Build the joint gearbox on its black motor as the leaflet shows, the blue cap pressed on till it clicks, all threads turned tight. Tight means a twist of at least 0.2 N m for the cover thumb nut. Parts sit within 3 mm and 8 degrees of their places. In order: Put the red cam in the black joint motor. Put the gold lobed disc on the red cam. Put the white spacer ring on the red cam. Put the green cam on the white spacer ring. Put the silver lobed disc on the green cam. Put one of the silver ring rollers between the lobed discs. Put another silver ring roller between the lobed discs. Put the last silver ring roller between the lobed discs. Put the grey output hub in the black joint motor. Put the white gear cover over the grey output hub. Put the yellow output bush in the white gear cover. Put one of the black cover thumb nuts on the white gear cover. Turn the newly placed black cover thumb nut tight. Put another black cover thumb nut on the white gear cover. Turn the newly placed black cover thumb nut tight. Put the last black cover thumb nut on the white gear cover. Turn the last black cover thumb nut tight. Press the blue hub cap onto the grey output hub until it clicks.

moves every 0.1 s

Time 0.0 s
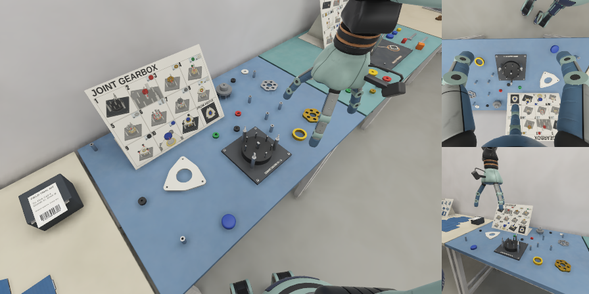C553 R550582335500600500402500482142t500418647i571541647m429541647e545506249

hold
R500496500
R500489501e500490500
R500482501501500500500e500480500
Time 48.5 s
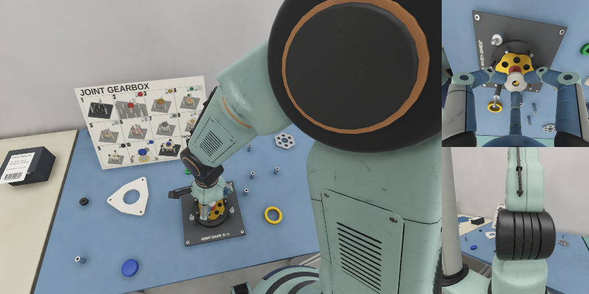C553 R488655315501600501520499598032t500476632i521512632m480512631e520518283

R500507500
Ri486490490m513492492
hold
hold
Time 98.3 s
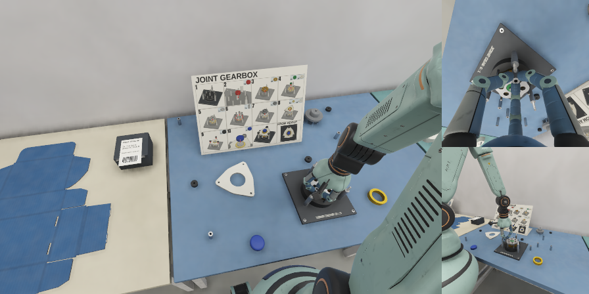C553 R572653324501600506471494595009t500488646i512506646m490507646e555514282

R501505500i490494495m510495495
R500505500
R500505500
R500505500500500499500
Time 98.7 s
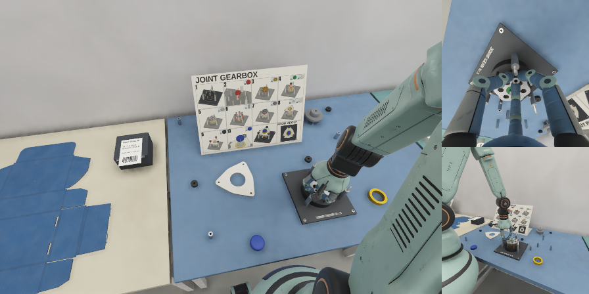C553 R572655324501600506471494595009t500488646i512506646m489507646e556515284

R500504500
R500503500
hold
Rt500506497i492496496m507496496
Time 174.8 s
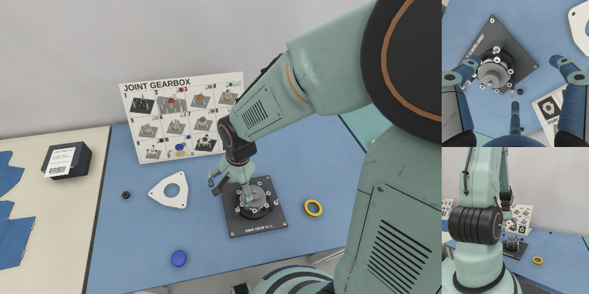C553 R506645324501600500458501591126t500429647i561535647m438535647e533513278

R473510504500510500500
R473510504500509500500
R473510505500509501500
R472510505501509501500
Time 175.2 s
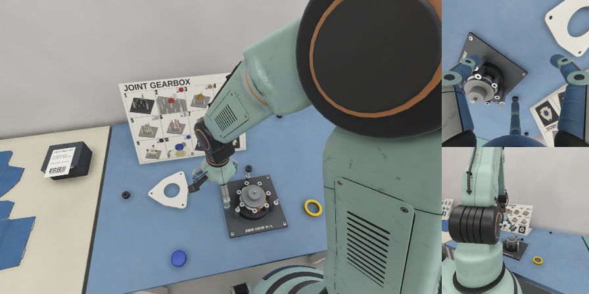C553 R494650326501600499471501596127t500429646i562536647m438535647e525517284

R473510504501509501500
R473510504500509501500
R473510505500510500500
R472510504500510500500
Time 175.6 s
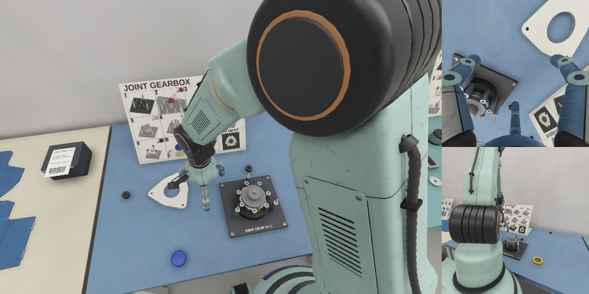C553 R482654328501600500485500599127t500429646i562536647m438535647e518522289

R472510504500509501500
R473510504501509501500
R473510504501509500500
R473510505500509500500
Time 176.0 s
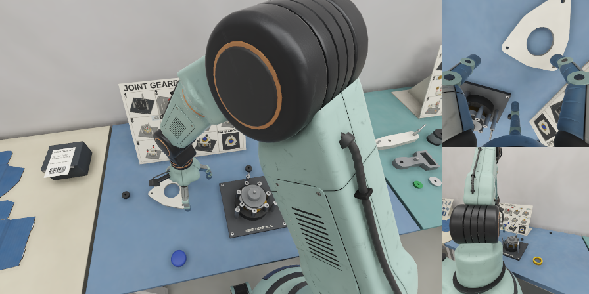C553 R470658330501600500499500600127t500429646i562536647m438535647e509528292

R473510505500509501500
R473510504500509501500
R473510504500509501500
R476509504501508500500
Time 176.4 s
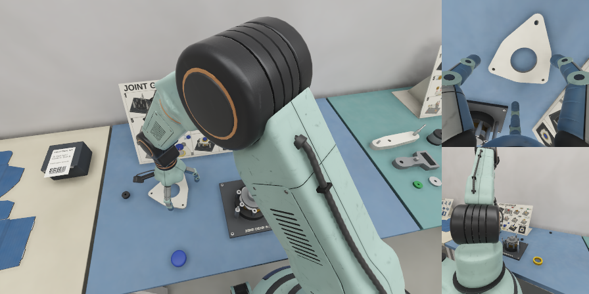C553 R458663332501600500513500599127t500429646i562536647m438535647e502534295

R480507503501506500500
R488507502500504501500
R495507501500502501500
R498504501
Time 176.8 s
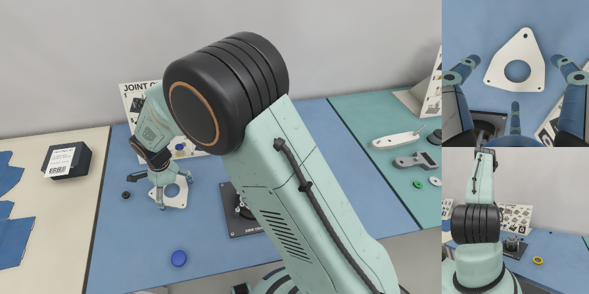C553 R453666333500600500518500598127t500429646i562536647m438535647e498538296

hold
hold
hold
R500507502
R500514504
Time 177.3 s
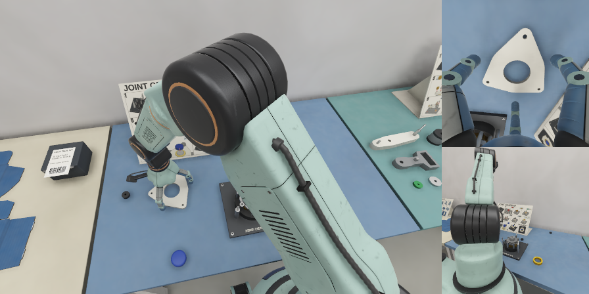C553 R453667333500600500518500598127t500429646i562536647m438535647e497539297

R500515503
R500512501
R501507500
hold
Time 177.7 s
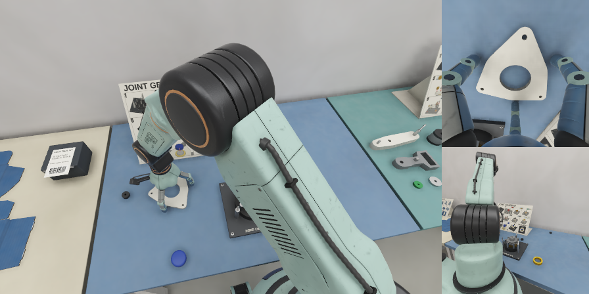C553 R453672334500600500518500598127t500429646i562536647m438535647e495542299

hold
Rt500506500i496498500m505498500
hold
Ri496498500m505498500
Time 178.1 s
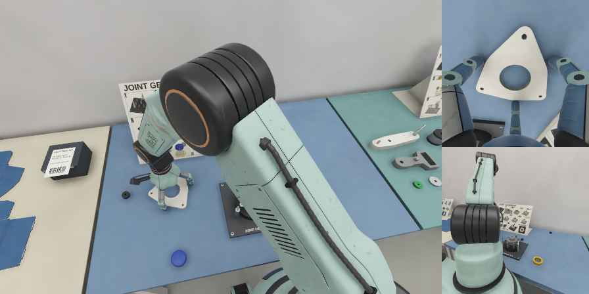C553 R453672334500600500518500598118t500434646i559534647m442534646e496542299

Rt500502500i496497500m505497500
Ri496497500m505497500
Rt500501500i496497500m505497500
Rt500502500i495498500m505497500
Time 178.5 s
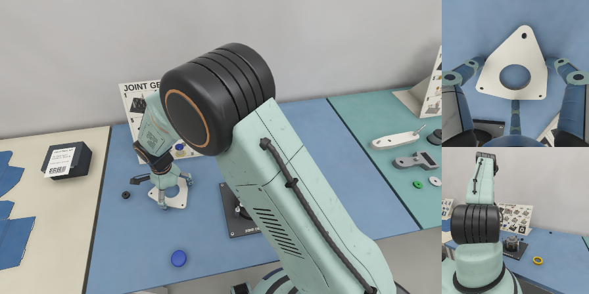C553 R453672334500600500518500598111t500435646i555531646m447531646e496542299

Rt500503500i495498500m500499500
Rt500500501i499500500m501499500
Rt500503501i495497501m506496501
Rt500507501i490494501m512494501
Rt500508501i488493501m513493501
Rt500508500
R500502500
R499503500m512494500
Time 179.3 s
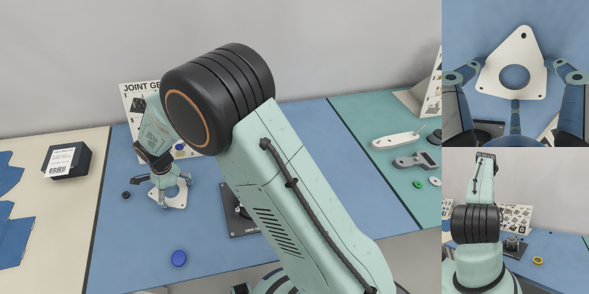C553 R453672334500600500518500598108t500436647i554530647m447530647e495542299

R500503500
hold
hold
R500497500
R501490500
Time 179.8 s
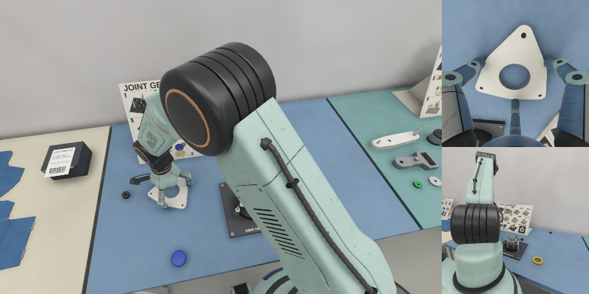C553 R453671334500600500518500598108t500436647i554530647m448530647e496542299

R507484499500498500500
R516482497500496500500
R529481495500494500500
R540479493500491500500
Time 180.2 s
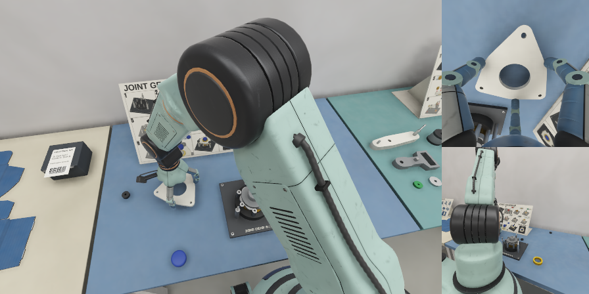C553 R463663332500600501511499599108t500436647i554530647m448530647e502535296

R545478492500490500500
R547477492499490499500
R546477492499490499500
R546477492500490499500
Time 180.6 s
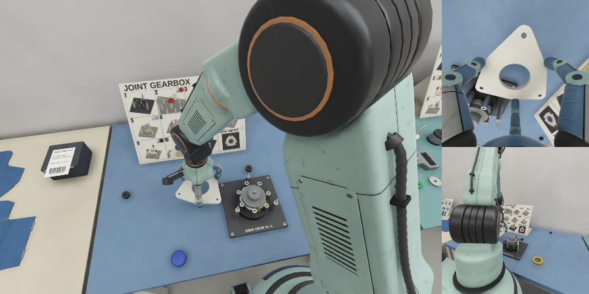C553 R483653329499600501495499600108t500436647i554530647m448530647e516523290

R546478492500490499500
R546478492500489499500
R547477492500489500500
R547477492499490500500
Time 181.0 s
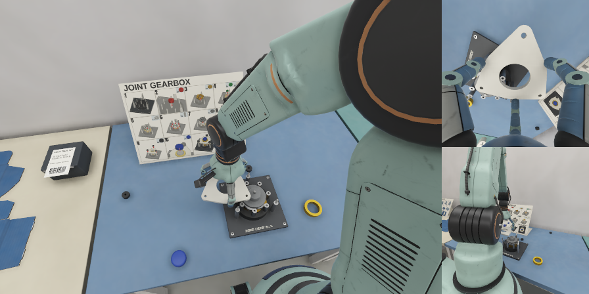C553 R503644325499600501479499598108t500436647i554530647m448530647e530514280

R547478492499490499500
R544482492500490499500
R537494493500492499500
R526509495500494499500
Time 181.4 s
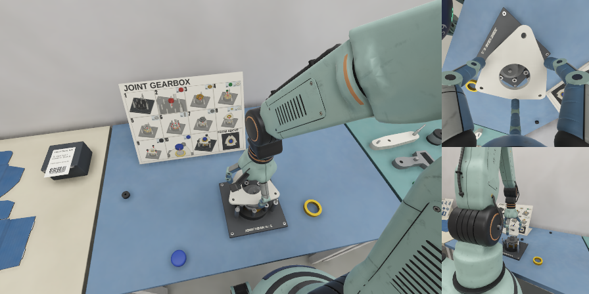C553 R520639322499600501467499594108t500436647i554530647m448530647e540509270

R514518499
R504520500
R500514500
R500507500
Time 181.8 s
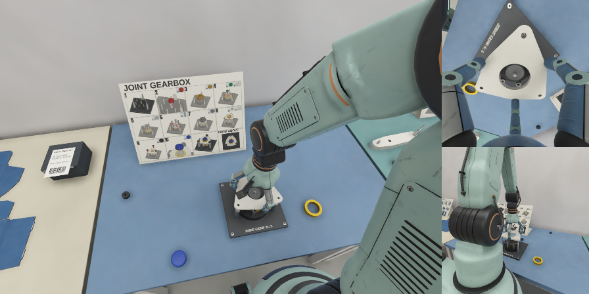C553 R523646321499600501465499594108t500436647i554530647m448530647e539511275

hold
hold
hold
R500500500500500499500
hold
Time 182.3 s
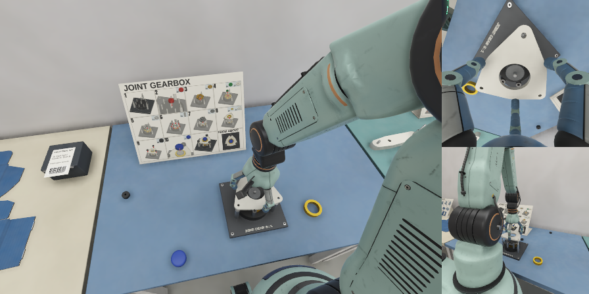C553 R523646321500600501465499594108t500436647i554530647m448530647e539511276

R500502500500500499500
R500504500
R500505500
R500505500
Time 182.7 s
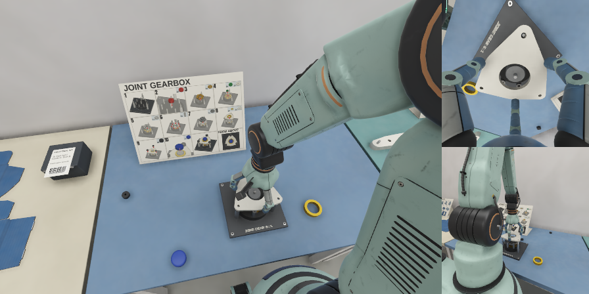C553 R523648321501600501465500594108t500436647i554530647m448530647e538512277

R500505500
R500505500
R500505500
R500504500
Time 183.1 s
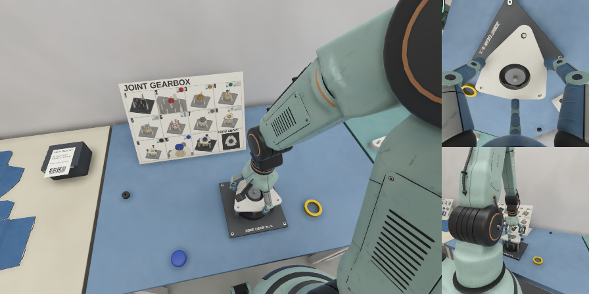C553 R523650321501600501465500594108t500436647i554530647m448530647e537513280

R500504500
R500505500
R500505500
R500505500
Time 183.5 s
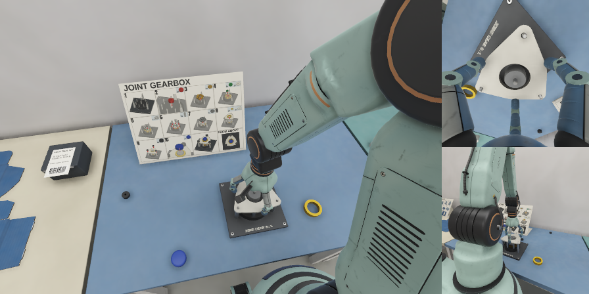C553 R523653322501600501465500594108t500436647i554530647m448530647e536514282

R500504500
hold
Rt500504500i495497500m506497500
Rt500501500i500500501m500500501
Rt500498500i502501500m498501500
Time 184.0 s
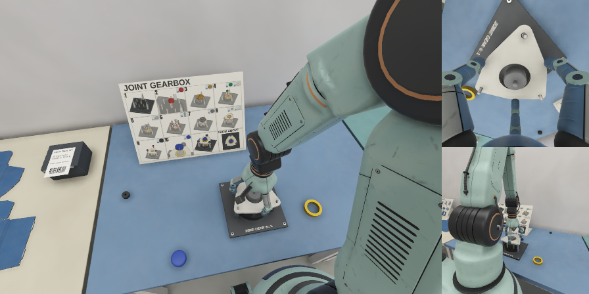C553 R523654322501600501465499594109t500436647i554530647m447530647e536514283

Rt500496500i503502500m496502500
Rt500494500i505503500m494504500
Rt500496500i504503500
Rt500499500m497502500
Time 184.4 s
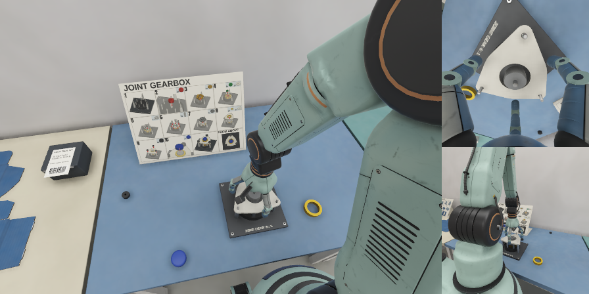C553 R523654322501600501465499594121t500431647i559534647m441534647e536514283

hold
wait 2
R500488500
R503476500t500508500i496498500m504497500
R517475503t500514500i490495500m510494500
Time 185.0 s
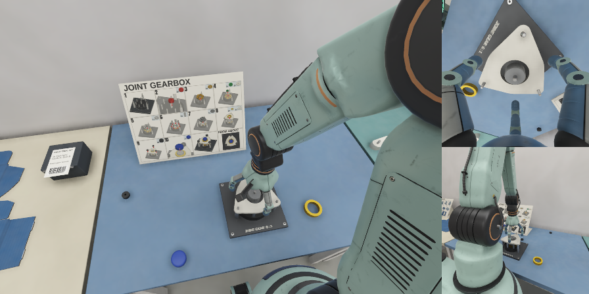C553 R523648321501600501465499594119t500433647i559534647m442534647e538512277

R533482506i490495500
R544492508i490495500m510495500
R548501507t500503500i490494500m510494500
R550506502t500502500i490494500m510494500
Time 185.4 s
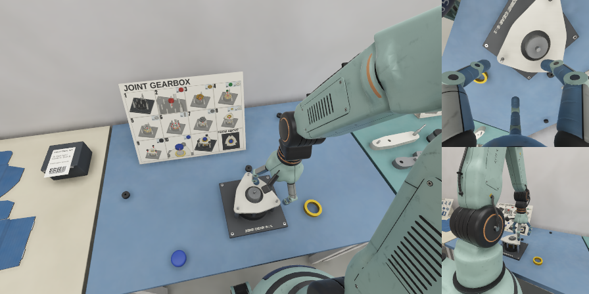C553 R541644324500600501465499594093t500445647i547527647m454527647e544510274

R550506497t500505500i490494500m509494500
R551506491499500500500t500507500i496497500m504498500
R549508486t500508500i497498500m503498500
R542515484500500499500t500501500i497498499m503498499
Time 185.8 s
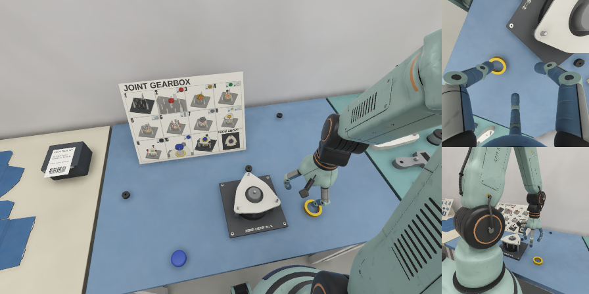C553 R562647321499600500465499594076t500452647i539522647m461522647e550511276

R533522486t500503499i491495498m509495498
R523528490t500502500i498499500m502499500
R514531494t500507499i495497499m505498499
R507529497t500503501i504502501m496502501
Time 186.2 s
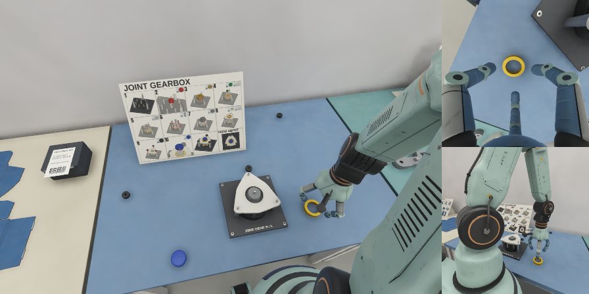C553 R573658316499600500465499594066t500456646i534520646m466520646e557516286

R503523498
R500512499
R500504499
hold
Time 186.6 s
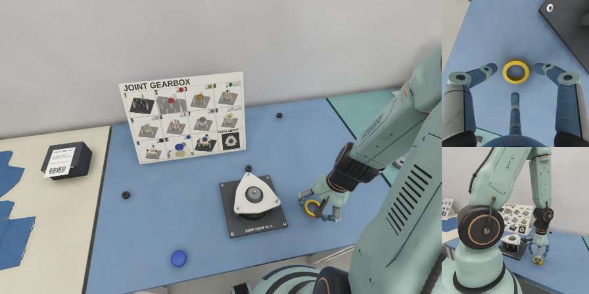C553 R573664316500600500465500594070t500457647i537521647m463521647e560519292

R500500500
R500501501
R500508502
R501514503
